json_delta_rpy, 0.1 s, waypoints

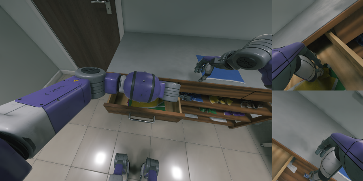R 548 -266 883, 0 0 -100, 100 2 0, 50, tips 14 14 124, 21 79 125, 4 79 125, -13 80 122. L 497 -109 740, 3 0 -100, -100 1 -3, 0, tips 21 -44 122, 25 -59 126, 5 -56 126, -13 -50 122. Base. Head 8 56. Camera 177 10 1225, 55 8 -83, 14 -99 0

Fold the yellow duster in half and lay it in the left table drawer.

{"right": {"position": {"x": -0.6, "y": 0.1, "z": -0.1}, "thumb": {"thumb_x": 0.1, "thumb_y": 0.0, "thumb_z": 0.0}, "index": {"index_x": -0.6, "index_y": 0.0, "index_z": 0.3}, "middle": {"middle_x": 0.0, "middle_y": -0.8, "middle_z": 0.0}, "ring": {"ring_x": 0.0, "ring_y": 0.2, "ring_z": 0.0}}, "left": {"position": {"x": -4.2, "y": 8.6, "z": 39.4}, "thumb": {"thumb_x": -1.9, "thumb_y": -23.7, "thumb_z": -12.3}, "index": {"index_x": -5.3, "index_y": 20.7, "index_z": -9.2}, "middle": {"middle_x": 0.0, "middle_y": 9.9, "middle_z": -5.4}, "ring": {"ring_x": 0.0, "ring_y": 0.3, "ring_z": -0.1}}, "base": {"forward": -0.3, "left": -0.2, "turn_left": 0.0}, "head": {"pan": -0.1, "tilt": -0.1}}
